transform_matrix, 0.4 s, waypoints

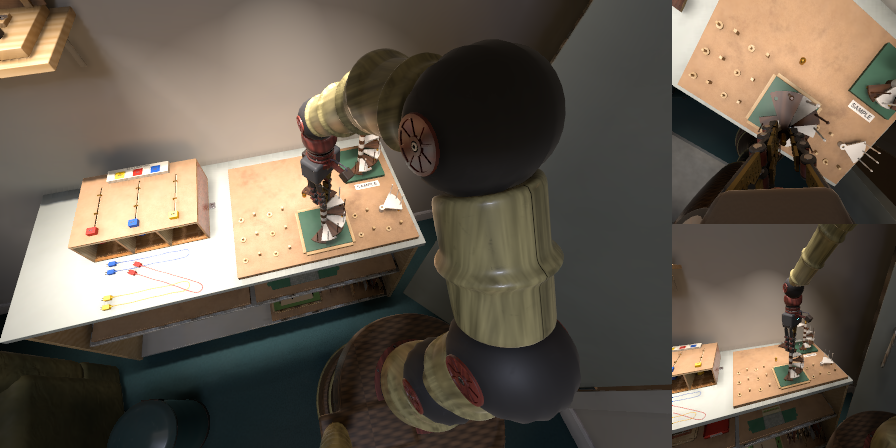R 523 125 193, 1 0 -100, 65 -76 1, 17. Camera 43 181 876, 49 -10 -86, -19 -98 0
matrix: 0.757 0.653 0.012 0.523 0.653 -0.757 0.000 0.125 0.009 0.008 -1.000 0.193; gripper: 0.017

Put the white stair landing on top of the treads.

matrix: 0.757 0.653 0.011 0.523 0.653 -0.757 0.001 0.125 0.009 0.007 -1.000 0.193; gripper: 0.030
